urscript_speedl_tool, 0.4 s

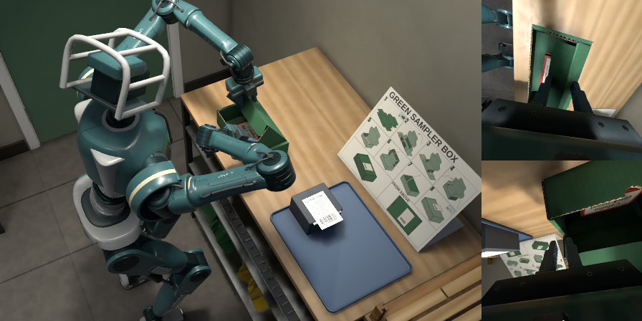R 93 1376 1053, 73 60 31, -39 0 92, 18. L 62 1321 1197, 14 99 8, 87 -16 47, 38. Base. Camera 1490, 2 81 59, 100 -3 0

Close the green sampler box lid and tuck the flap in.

speedl(in_tool([-0.036, -0.198, -0.018, -0.13, 0.90, 0.02]), a=5) # right
rq_move(213) # right
speedl(in_tool([-0.002, -0.006, 0.019, -0.16, 0.02, -0.01]), a=5) # left
rq_move(171) # left
set_base([0.000, 0.000, 0.000])
